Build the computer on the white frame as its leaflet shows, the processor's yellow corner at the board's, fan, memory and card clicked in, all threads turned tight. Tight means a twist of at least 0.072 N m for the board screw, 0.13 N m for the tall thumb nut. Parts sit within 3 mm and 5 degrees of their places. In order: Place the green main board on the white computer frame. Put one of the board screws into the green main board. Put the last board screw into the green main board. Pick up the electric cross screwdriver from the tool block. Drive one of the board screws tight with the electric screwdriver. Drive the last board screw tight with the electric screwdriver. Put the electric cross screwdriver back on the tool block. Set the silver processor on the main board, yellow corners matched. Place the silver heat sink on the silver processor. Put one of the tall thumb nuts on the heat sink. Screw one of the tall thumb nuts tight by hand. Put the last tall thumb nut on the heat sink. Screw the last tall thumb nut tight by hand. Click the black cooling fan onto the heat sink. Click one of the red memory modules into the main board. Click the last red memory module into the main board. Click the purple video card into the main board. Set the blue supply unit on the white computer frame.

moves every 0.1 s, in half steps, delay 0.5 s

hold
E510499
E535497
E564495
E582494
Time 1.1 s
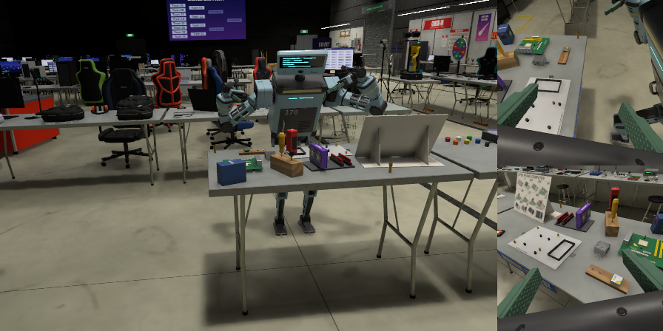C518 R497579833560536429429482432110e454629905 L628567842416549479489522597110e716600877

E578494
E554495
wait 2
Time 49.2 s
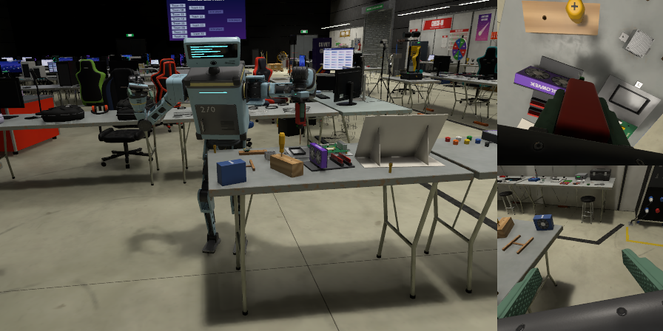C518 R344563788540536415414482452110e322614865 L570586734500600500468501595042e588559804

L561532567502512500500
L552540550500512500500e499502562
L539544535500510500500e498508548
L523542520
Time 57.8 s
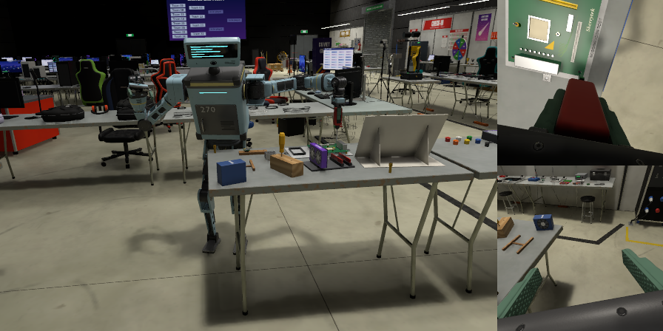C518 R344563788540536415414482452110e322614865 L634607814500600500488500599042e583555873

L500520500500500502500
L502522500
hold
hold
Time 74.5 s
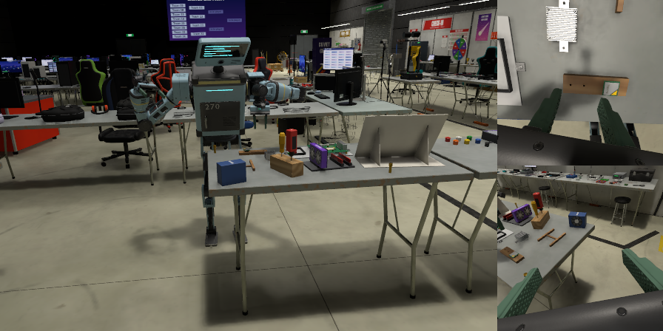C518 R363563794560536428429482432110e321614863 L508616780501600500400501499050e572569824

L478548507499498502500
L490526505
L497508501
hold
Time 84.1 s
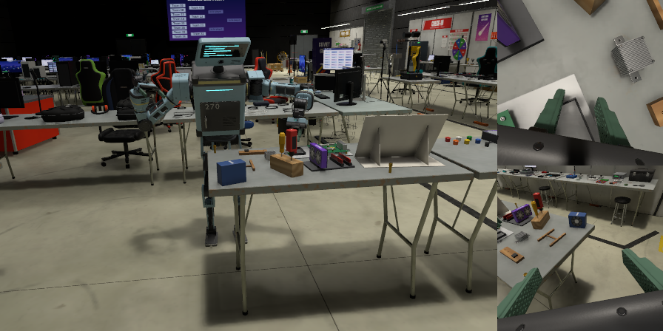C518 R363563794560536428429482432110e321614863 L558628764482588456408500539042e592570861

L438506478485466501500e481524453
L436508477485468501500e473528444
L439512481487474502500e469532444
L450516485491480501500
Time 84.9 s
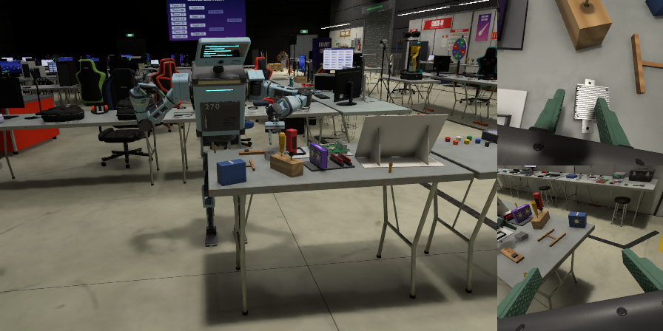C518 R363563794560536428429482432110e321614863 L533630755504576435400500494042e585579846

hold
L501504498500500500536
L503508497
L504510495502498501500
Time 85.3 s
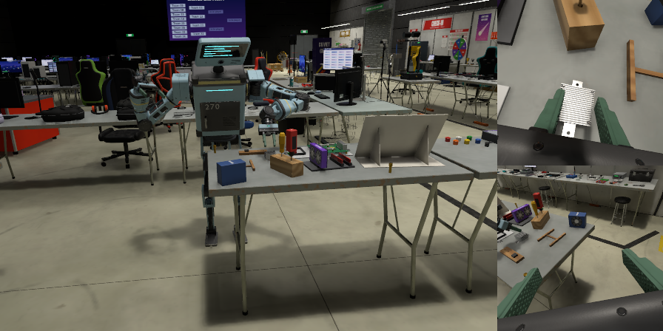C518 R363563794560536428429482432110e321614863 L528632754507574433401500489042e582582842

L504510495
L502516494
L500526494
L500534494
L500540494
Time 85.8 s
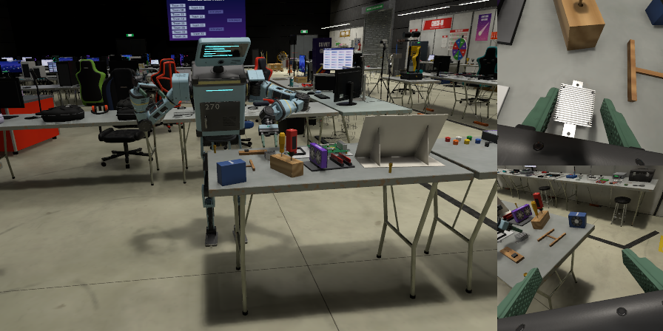C518 R363563794560536428429482432110e321614863 L529633753508574434401500488078e582583841

L500538494
L501530496
L501518498
hold
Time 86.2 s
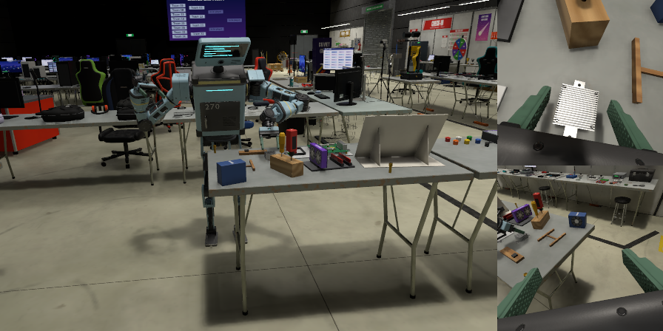C518 R363563794560536428429482432110e321614863 L529638752508575434401500488078e581585841

hold
hold
L500500500500500500460
L500500500500500500460
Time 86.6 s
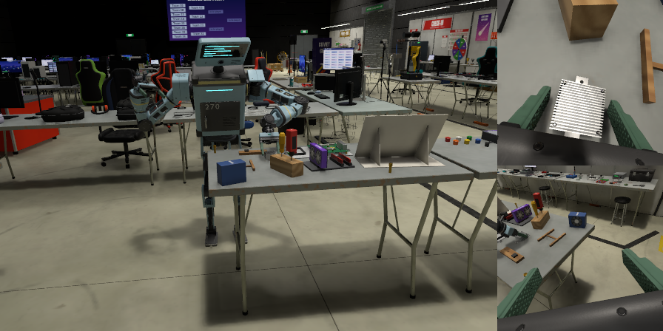C518 R363563794560536428429482432110e321614863 L529645751508575434401500488078e579588840

L500500500500500500460
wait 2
L500500500500500500460
L500500500500500500460
L500500500500500500490
L500498500500500500490
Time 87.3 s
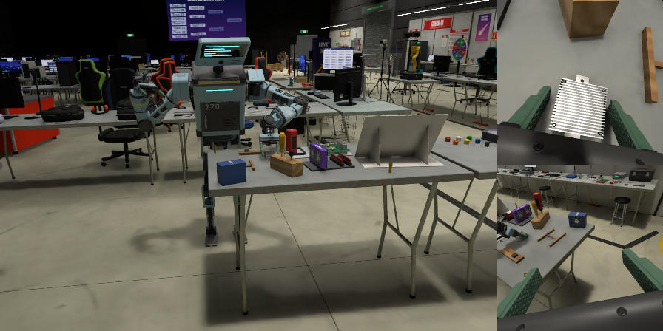C518 R363563794560536428429482432110e321614863 L529645751508574434401500488076e579588840

L500492500500500500490
L500482500
L500474500e505484498
L506470502e508480501
L515466505e513480511
L535464510e520476526
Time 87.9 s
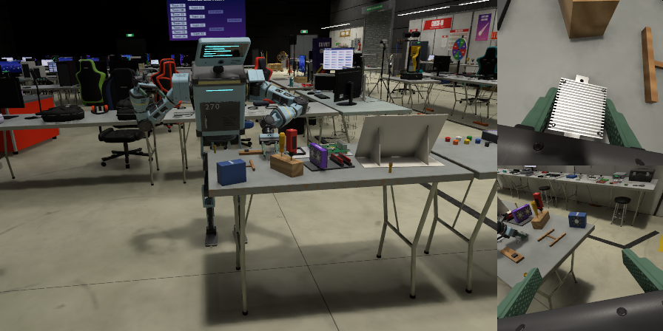C518 R363563794560536428429482432110e321614863 L529645751508575434401500488060e579588840

L557464518e531468545
L580468526e538462562
L593472531e538462573
L601476533e534462578
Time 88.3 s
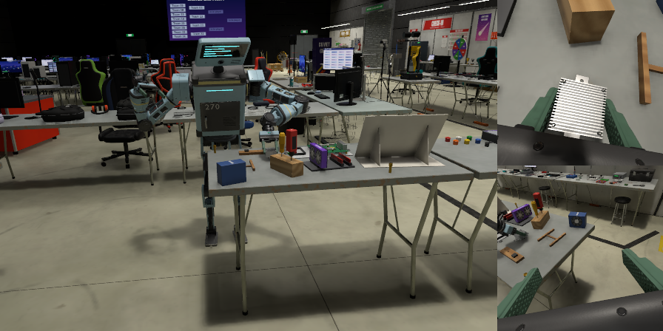C518 R363563794560536428429482432110e321614862 L531638751508575434401500488060e581585841

L601480533e528464578
L601486533e520468575
L603490532e515470571
L605494533500498500500e511470565
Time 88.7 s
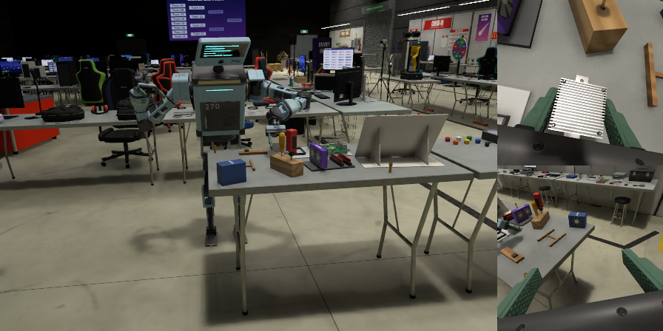C518 R363563794560536428429482432110e321614863 L544632756508575434401500488060e589577854

L603496532
L603498534
L603502534
L603504532
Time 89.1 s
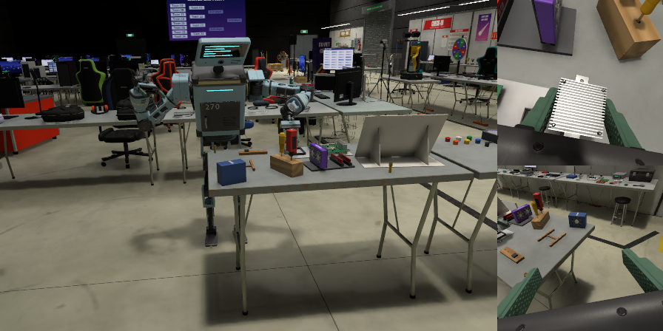C518 R363563794560536428429482432110e321614863 L569628764507575434401500488060e593570870

L601508531
L593510531
L580512526
L563512520501498498500
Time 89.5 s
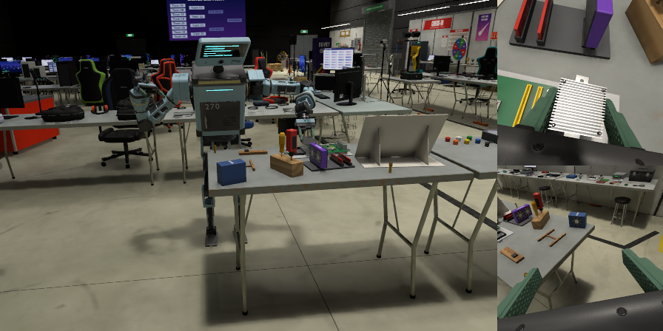C518 R363563794560536428429482432110e321614863 L592628772508575434401499488060e594565882

L548514515
L528512510
L511506504
L502500501
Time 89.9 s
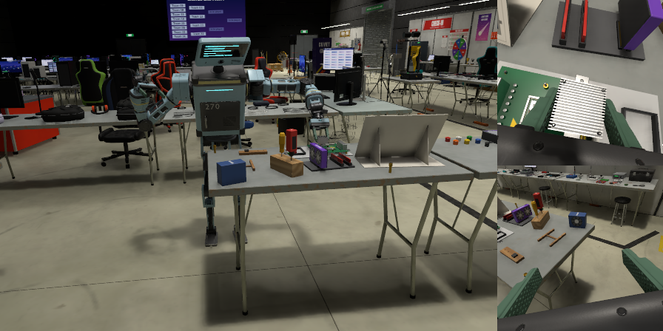C518 R363563794560536428429482432110e321614863 L610630778508575434401499488060e594563886

hold
hold
hold
L503502499
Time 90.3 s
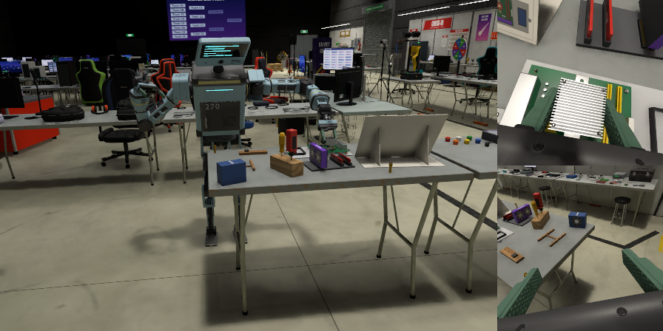C518 R363563794560536428429482432110e321614863 L619633781509575434401500487060e594563886

L504506499
L503508499
L502508501
L500508500
L499510502
L499510502
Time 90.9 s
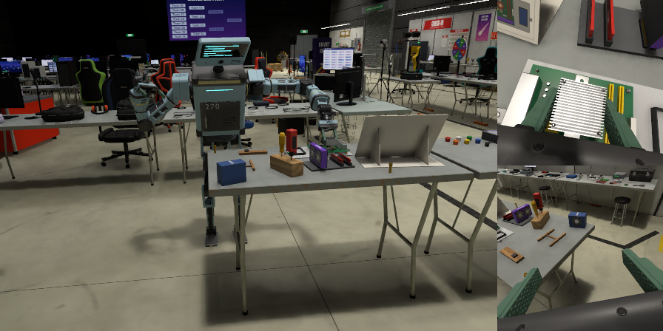C518 R363563794560536428429482432110e321614863 L620633780509575434401500487060e594563885

L500508500
L500508500
L500508500
hold
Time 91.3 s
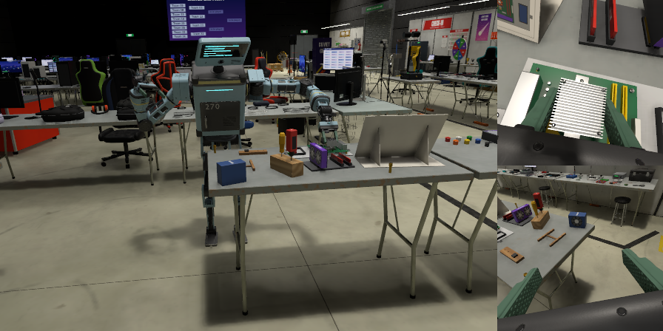C518 R363563794560536428429482432110e321614863 L620635780509575434401500487060e594564885

hold
L500504500500500500512
hold
hold
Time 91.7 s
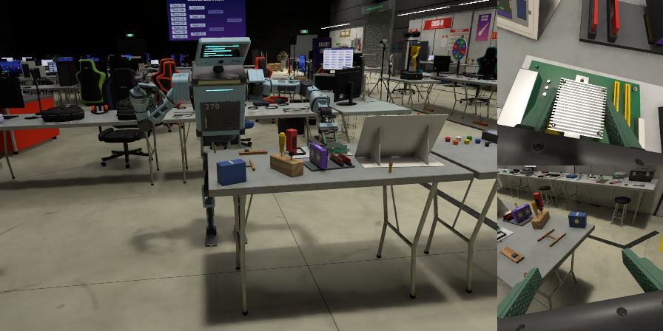C518 R363563794560536428429482432110e321614863 L620637781509575434401500487060e594564884

hold
L500494500
L500480500
L500466500
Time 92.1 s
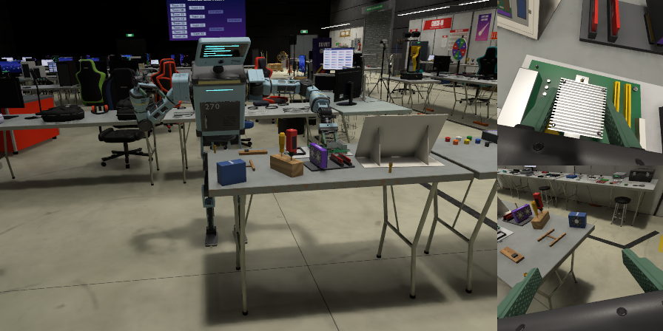C518 R363563794560536428429482432110e321614863 L620638781509575434401500487068e594565884

L500460500
L500456500
L500450500
L483454500
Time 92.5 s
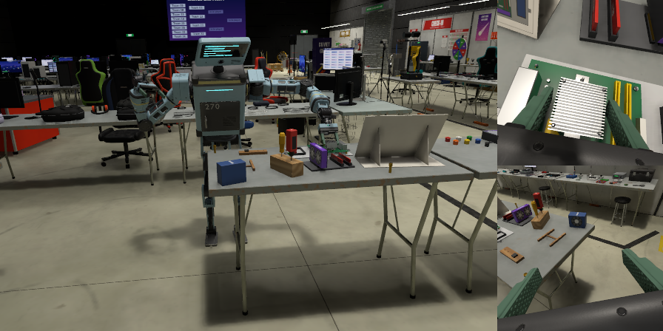C518 R363563794560536428429482432110e321614863 L620636780509575434401500487072e594564885

L454466503503500499500
L426480506506498500500
L406486507508494501500e500498513
L397490508510492501500e501502503
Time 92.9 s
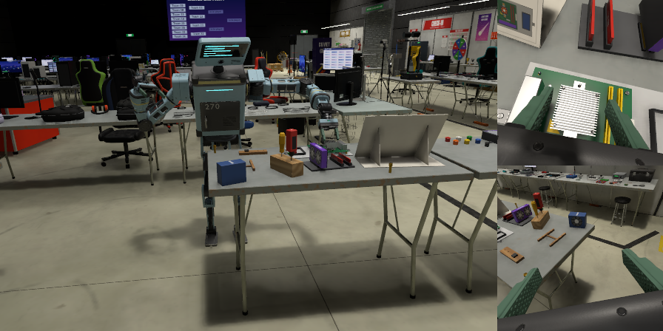C518 R363563794560536428429482432110e321614863 L620628780509574434401500487072e594562887

L393492509512492502500e501504492
L395494510513492505500e503506480
L393500509515492505500
L395498510514492503500
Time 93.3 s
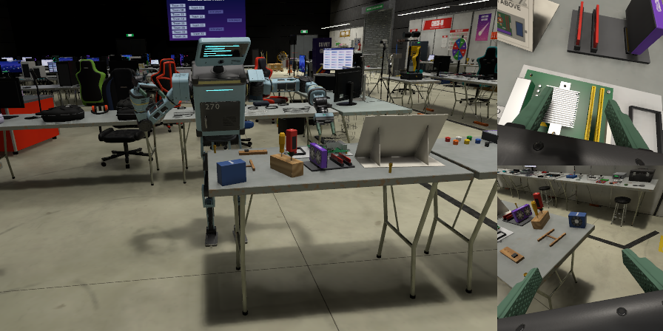C518 R363563794560536428429482432110e321614862 L608621781510576436401500485072e594560891

L395500510514492503500
L395500510513492505500
L395500510515492505500
L395500510516492503500e490522414
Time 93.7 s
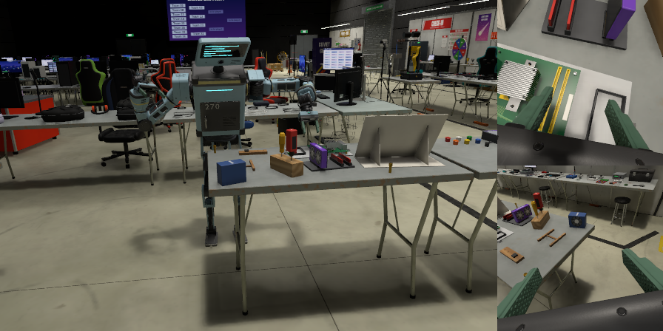C518 R363563794560536428429482432110e321614863 L585620783512582444402500479072e594561887

L395502510516490503500e484520405
L393502509513490505500
L395506510515492505500
L395504510515492505500
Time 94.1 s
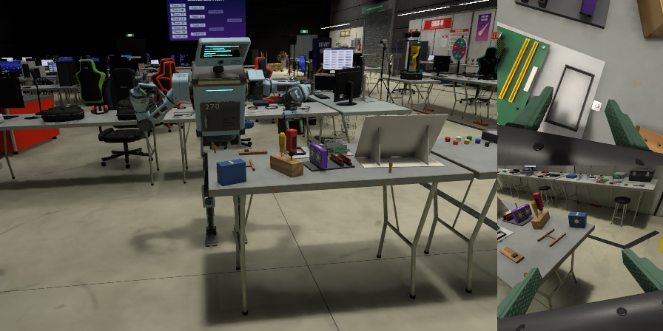C518 R363563794560536428429482432110e321614863 L562619785513587453404500473072e594566874

L393504509514490507500e449522397
L393504509514490507500e443520402
L395506510513492505500e434520405
L395508510513492505500e427520411
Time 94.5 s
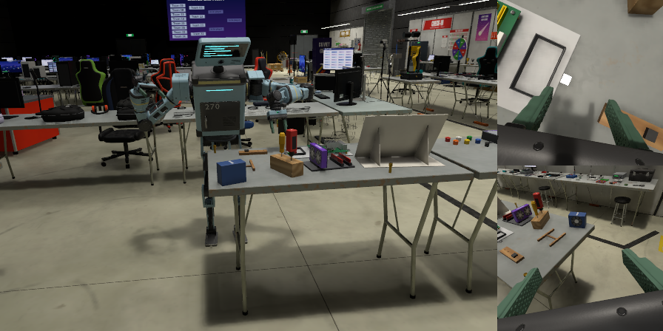C518 R363563794560536428429482432110e321614863 L535620787513593465406500465072e589572853

L393508509514490507500e421516417
L393508509514492507500e421498423
L393508509513492507500e418496431
L393510509512492508500e416494439
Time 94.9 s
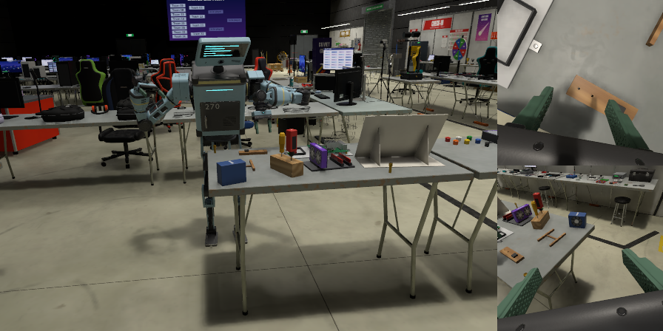C518 R363563794560536428429482432110e321614863 L512621789511596476409500459072e577577831

L393514509512492508500e415492447
L396514508511492506500e412500454
L396514508511492506500e409514464
L401520510510494508500e416522475
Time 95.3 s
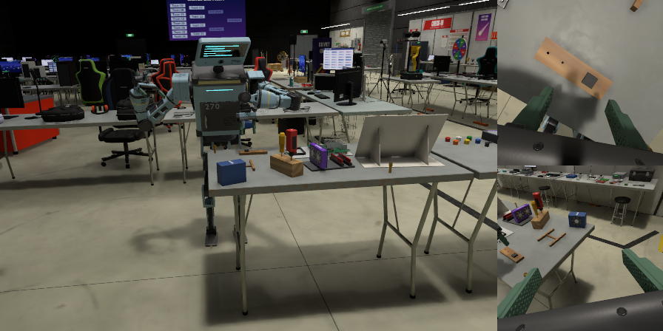C518 R363563794560536428429482432110e321614863 L491622790508599485411501454072e559578814

L411520507506494506500
L426522506505496504500
L441522505503498503500
L463516502
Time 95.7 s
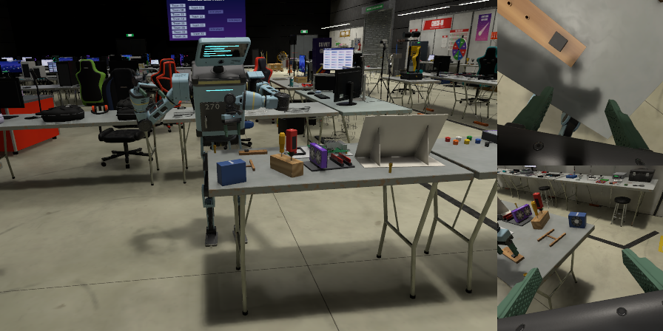C518 R363563794560536428429482432110e321614863 L465626792504600496415501447072e539578804

L485506499
hold
hold
L500500500
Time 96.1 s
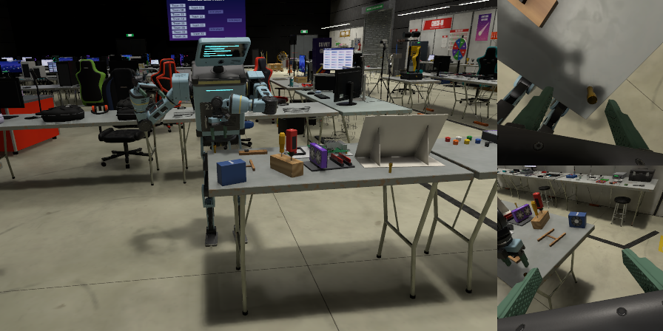C518 R363563794560536428429482432110e321614863 L449630794501600500417501445072e524582801

L498508499500500500460
L494520498
L495532496
L496538499
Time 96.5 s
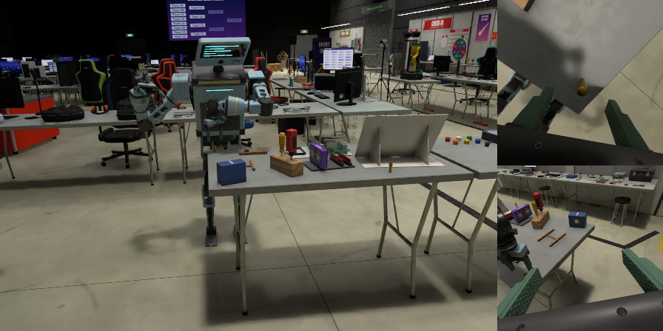C518 R363563794560536428429482432110e321614863 L446631794500600500417500444072e523583800

L498534499
L500528500
L500518500
hold
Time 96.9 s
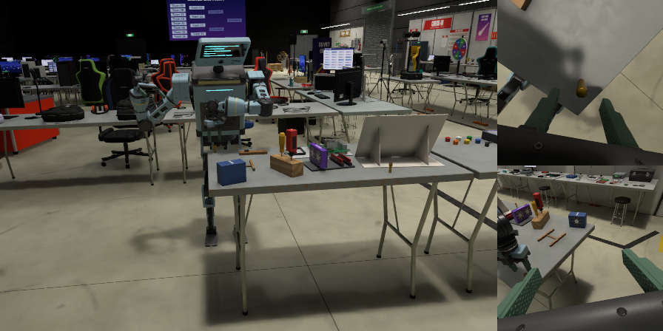C518 R363563794560536428429482432110e321614863 L445636793501600500417500444034e522585801

hold
hold
L500500500500500500468
hold
